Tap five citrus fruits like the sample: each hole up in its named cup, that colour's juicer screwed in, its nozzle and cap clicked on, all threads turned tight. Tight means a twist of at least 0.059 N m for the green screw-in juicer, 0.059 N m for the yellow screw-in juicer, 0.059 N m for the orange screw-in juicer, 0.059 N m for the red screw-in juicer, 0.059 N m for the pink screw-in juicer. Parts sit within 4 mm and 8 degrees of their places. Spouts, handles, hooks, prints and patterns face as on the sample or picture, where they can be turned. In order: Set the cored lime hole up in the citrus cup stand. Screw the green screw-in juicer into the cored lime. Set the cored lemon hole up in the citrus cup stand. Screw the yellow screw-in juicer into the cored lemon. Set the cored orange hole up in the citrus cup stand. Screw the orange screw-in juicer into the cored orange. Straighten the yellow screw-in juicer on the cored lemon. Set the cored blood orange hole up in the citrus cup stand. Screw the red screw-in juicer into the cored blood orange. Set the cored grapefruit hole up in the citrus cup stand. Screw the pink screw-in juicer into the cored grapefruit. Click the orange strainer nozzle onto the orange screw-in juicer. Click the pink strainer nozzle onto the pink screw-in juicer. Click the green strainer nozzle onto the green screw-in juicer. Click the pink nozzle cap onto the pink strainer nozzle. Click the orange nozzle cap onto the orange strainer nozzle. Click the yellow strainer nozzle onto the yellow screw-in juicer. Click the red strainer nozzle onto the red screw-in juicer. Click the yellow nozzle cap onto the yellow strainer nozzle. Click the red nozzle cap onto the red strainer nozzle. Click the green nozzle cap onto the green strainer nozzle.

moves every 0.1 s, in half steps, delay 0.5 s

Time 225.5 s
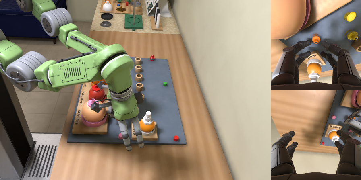C541 R503642367521598504482500598116t518434647i518566647m482566647r482434647e424610393 L496674412518598490548499587026t518521647i518479647m482478647r482522646e426605469

hold
L495498504t500494500i500505500m500505500r500495500
Li500505500r500495500
L495498504t500494500i500505500m500505500r500495500
Lt500494500i500505500m500505500r500495500
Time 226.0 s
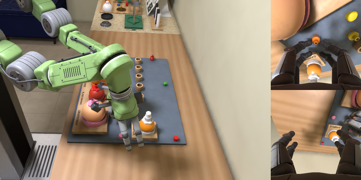C541 R503641367521598504482500598116t518434647i518566647m482566647r482434647e424610393 L496675412518598490549499587023t518520647i518481646m482481647r482519646e427605469

Lt500494500i500505500m500505500r500495500
Lt500494500i500505500m500505500r500495500
Lt500499499i500501500m500505500r500495500
Lm500505500r500495500
Lm500505500r500495500
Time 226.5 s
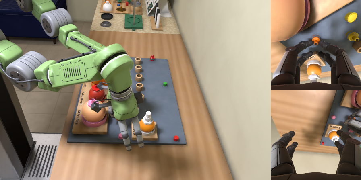C541 R503641367521598504482500598116t518434647i518566647m482566647r482434647e424610393 L495675412519598490549499587013t518514647i518485647m482485647r482515647e426606470

Lt500496499i500505498m500502499r500498499
Lt500492497i500510496m500506496r500494496
Lt500490497i500513495m500509495r500491495
Lr500492496
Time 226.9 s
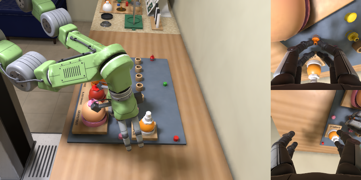C541 R503641367521598504482500598116t518434647i518566647m482566647r482434647e424610393 L495674412518598490549500587008t518511648i518486648m482490647r482510647e426606470

Lt500492497
L498496503
L497480505
L494462513
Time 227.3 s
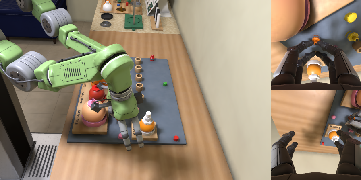C541 R503641367521598504482500598116t518434647i518566647m482566647r482434647e424610393 L495675412518598490549500587007t518510647i518487647m482494646r482507646e426606470

L483450534
L471446555
R495496504 L462446576
L457448587
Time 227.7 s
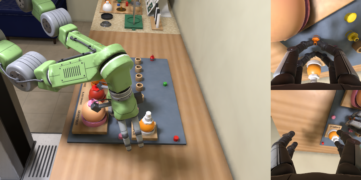C541 R503641367521598504482500598116t518434647i518566647m482566647r482434647e424610393 L495674412518598490549500587006t518509647i518487647m482494646r482506645e426606470

L454450592
L454450592501502503500
L455450590e457510551
L457450591e455504550
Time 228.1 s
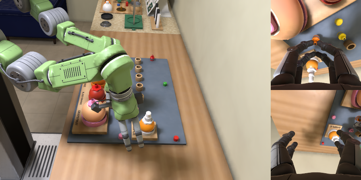C541 R503642367521598504482500598116t518434647i518566647m482566647r482434647e424610393 L493667417519598490549500587006t518509647i518487647m482494646r482506645e422607475

L457450591
L456450589
L459464581
L468476567
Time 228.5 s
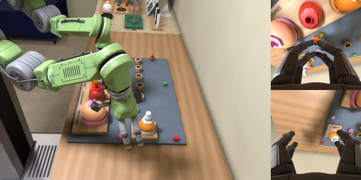C541 R502641367521598504482500598116t518434647i518566647m482566647r482434647e424609393 L483655436519598489549500587006t518509647i518487647m482494646r482506645e411610488

L479500543
L490516519
L497516508
L498508503
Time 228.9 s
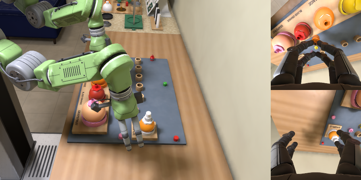C541 R503641367521598504482500598116t518434647i518566647m482566647r482434647e424609393 L475645454519598489549500587006t518509647i518487647m482494646r482506645e401610498

hold
hold
hold
hold
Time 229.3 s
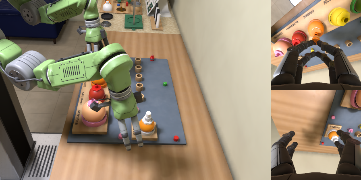C541 R502641367521598504482500598116t518434647i518566647m482566647r482434647e424609393 L470643463518598489550500587006t518509647i518487647m482494646r482506645e395610502

hold
hold
hold
hold
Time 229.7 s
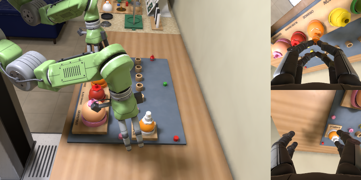C541 R503641367521598504482500598116t518434647i518566647m482566647r482434647e424609393 L470645464518598490549500587006t518509647i518487647m482494646r482506645e394611502

L499500502
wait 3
L496508499
L494518498
L496522499
L497518501
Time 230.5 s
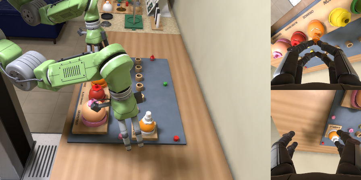C541 R503641367521598504482500598116t518434647i518566647m482566647r482434647e424609393 L470645464518598490549500587006t518509647i518487647m482494646r482506645e394611502

L499508502
hold
hold
hold
hold
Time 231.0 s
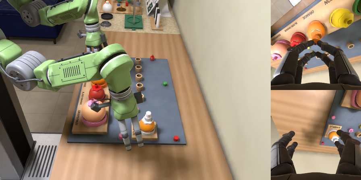C541 R503641367521598504482500598116t518434647i518566647m482566647r482434647e424609393 L470648463518598490549500587006t518509647i518487647m482494646r482506645e394612503

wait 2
L497512501t500488494i500519491m500514493r500486493
L497522501t500482491i500527486m500522488r500478488
L497528501t500482490i500528485m500523486r500478487
L496532502t500481490m500522487r500478487
L496538502m500522487
L496540502
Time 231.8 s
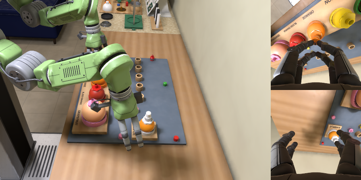C541 R503641367521598504482500598116t518434647i518566647m482566647r482434647e424609393 L470649463518598490549500587006t518509647i518487647m482494646r482506645e394613503

L495540504t500483492i500522490m500517491r500483491
L495538504t500487495i500515495m500511495r500489495
L496528502t500492497i500509498m500505498r500495498
L496516502
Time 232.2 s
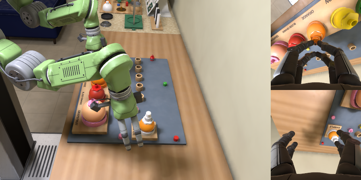C541 R502641367521598504482500598116t518434647i518566647m482566647r482434647e424609393 L470652463518598490549500587006t518510647i518488646m482495645r482505645e393614503

L496508502
L497500501
L497500501
L496500502499500497500i500510497
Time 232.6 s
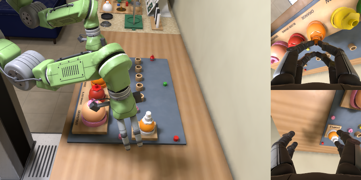C541 R502641367521598504482500598116t518434647i518566647m482566647r482434647e424609393 L470652463518598489549500587007t518511647i518488645m482495645r482506645e394614503

Lt500491497i500512496m500508496r500493497
Lt500490496i500513495m500509496r500491496
L499502502i500514494m500510495r500490495
Lt500488495i500516494m500511495r500489495
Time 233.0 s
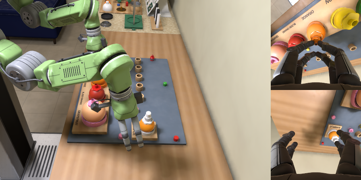C541 R503642367521598504482500598116t518434647i518566647m482566647r482434647e424609393 L470652463517598490549500587007t518511647i518488646m482494646r482506645e394614503

Li500517493m500513494r500488494
Lt500487494i500518492m500514493r500486493
R498498506t500503500i500498500m500498500r500503500 Lt500490496i500515494m500511495r500489495
R502500525500502500500t500509500i500493500m500492500r500508500 L499500502t500497499i500505499m500504499r500496499
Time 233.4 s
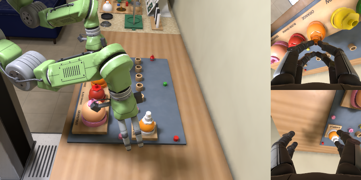C541 R502641367521598504482500598116t518434647i518566647m482566647r482434647e424609393 L470652463518598490549500587007t518511647i518488646m482494646r482506645e393614503

R508504550500504500500t500512500i500489500m500489500r500512500 Lt500501500i500499500m500499500r500501500
R512506577500506500500t500510500i500489500m500489500r500512500 Lt500501500m500498500r500501500
R515506598500508500500t500506500i500489500m500489500r500512500 L498500503t500502500i500498500r500502500
R515508608500510500500t500504500i500489500m500489500r500512500 Lt500502500i500497500m500498500r500502500
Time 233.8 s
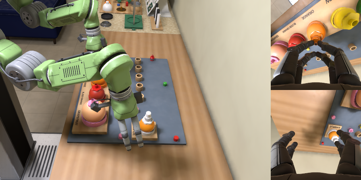C541 R503641367521598504482500598116t518434647i518566647m482566647r482434647e424609393 L470652463518598489549500587006t518510647i518488646m482495645r482506645e393614503

R516508611500510500500t500504500i500489500m500489500r500512500 L498494503t500506500i500494500m500493500r500507500
R516508611501510498500t500506500i500489500m500489500r500512500 L498474506500496500500t500508499i500492500m500489500r500510500
R517510609501508498500t500508500i500489500m500489500r500512500 L502458518499488497500t500506499i500495500m500490500r500510500
R515514605502508501500t500509500i500488500m500488500r500512500 L513474549501468496500i500498500m500493501r500507501
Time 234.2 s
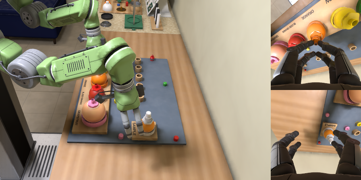C541 R505643378521598503485500599092t518446647i518554647m482554647r482447647e423610396 L470652463518598490549500587009t518512647i518487646m482493646r482508646e393614503

R515518598502508501500t500509500i500488500m500488500r500512500 L523502582502448494500
R513530585501508498500t500509500i500488500m500488500r500512500 L528526600502436494500
R510548569501506498500t500512500i500487500m500487500r500510500 L530534604500432493500
R505558544t500512500i500494500m500494500r500505500 L531538602501432491500
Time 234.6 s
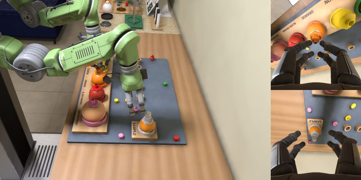C541 R508645401521598501492500600074t518452647i518541647m482541647r482461647e423611405 L470648464518598490548500588022t518519647i518480646m482485646r482515646e393613503

R501562524t500512500i500494500m500495500r500504500 L530538601503434492500
R499558509t500502499i500496499m500496499r500504499 L530536601504432491500
R498544503t500507498i500487496m500487496r500512496 L531536599504432491500
R497524501t500505500i500499500m500499500r500501500 L532536597503436492500
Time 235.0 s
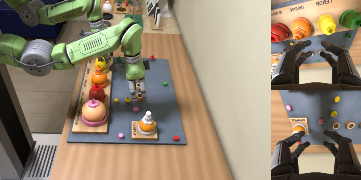C541 R511650420521598500498500600048t518463647i518528647m482527647r482475647e425611413 L475650481524597499512498599025t518520646i518479646m482481647r482520647e391613505

Rt500507499i500493498m500493498r500506498 L530532594503440492500
Rt500499501i500505502m500505502r500494502 L522524572503452492500
Rt500500501i500504501m500504501 L515518550502466494500
R498498499 L506508523
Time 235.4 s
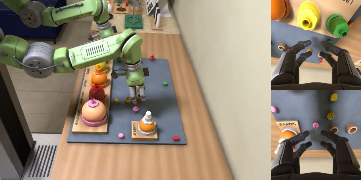C541 R512662425521598500499500600030t518474646i518520647m482520647r482481646e424615415 L482657503527596512465498593025t518520646i518480646m482481647r482520647e391615507

Rt500501500 L500502507501494498500
hold
hold
hold
